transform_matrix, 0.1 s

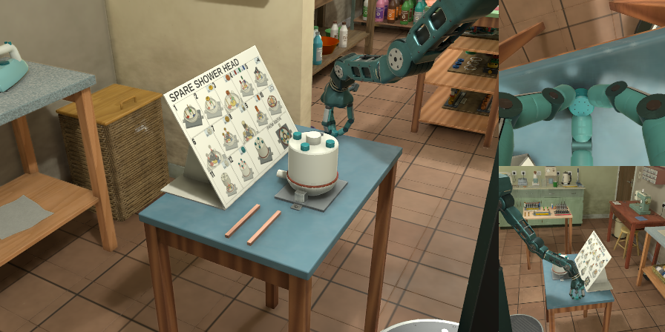R 215 -519 24, 0 0 -100, -8 100 0, 15, tips 0 -15 151, 13 7 152, -15 9 151. Base. Camera 725 985 766, -13 -87 -48, -99 17 -2
matrix: -0.997 -0.081 -0.002 0.215 -0.081 0.997 0.000 -0.519 0.002 0.001 -1.000 0.024; gripper: 0.015; thumb: 0.000 -0.015 0.151; index: 0.013 0.007 0.152; middle: -0.015 0.009 0.151
base: 0.000 0.000 0.000

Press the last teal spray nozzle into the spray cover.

matrix: -1.000 -0.023 -0.002 0.214 -0.023 1.000 0.001 -0.504 0.002 0.001 -1.000 0.038; gripper: 0.014; thumb: 0.000 0.009 0.137; index: -0.017 -0.010 0.129; middle: 0.015 -0.009 0.128
